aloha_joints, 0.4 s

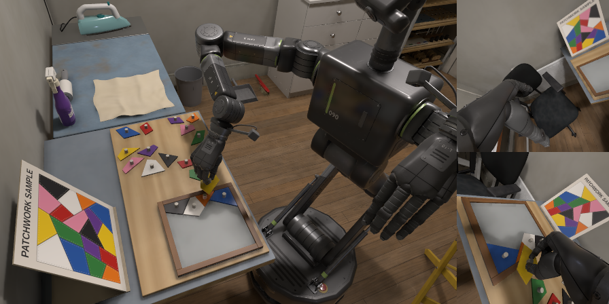R joints 95 54 -104 123 51 -60 64, 449 -163 73, 0 -1 -100, 95 30 0, 0, tips 15 37 125, 16 59 125, 7 45 67, -10 41 60, -22 41 54. L joints 121 63 -68 113 92 -105 50, 389 280 397, 0 0 -100, -100 0 0, 96, tips 15 12 123, 21 -106 124, 4 -106 125, -13 -107 122, -28 -104 102. Torso joints 283. Camera 810 354 819, -45 -55 -71, -80 60 5
[2.110, 1.093, -1.183, 1.974, 1.600, -1.830, 0.870, 1.00, 0.015, 0.012, 0.123, 0.021, -0.106, 0.124, 0.004, -0.106, 0.125, -0.013, -0.107, 0.122, -0.028, -0.104, 0.102, 1.666, 0.949, -1.814, 2.155, 0.894, -1.041, 1.120, 0.00, 0.015, 0.037, 0.125, 0.016, 0.059, 0.125, 0.007, 0.045, 0.067, -0.010, 0.041, 0.060, -0.022, 0.041, 0.054, 0.283]

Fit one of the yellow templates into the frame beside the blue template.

[2.115, 1.090, -1.181, 1.969, 1.602, -1.834, 0.869, 1.00, 0.015, 0.012, 0.123, 0.021, -0.106, 0.124, 0.004, -0.106, 0.125, -0.013, -0.107, 0.122, -0.028, -0.104, 0.102, 1.715, 0.771, -1.859, 1.969, 1.306, -0.729, 0.396, 0.00, 0.016, 0.044, 0.123, 0.017, 0.052, 0.123, 0.007, 0.044, 0.067, -0.010, 0.041, 0.060, -0.021, 0.041, 0.054, 0.281]
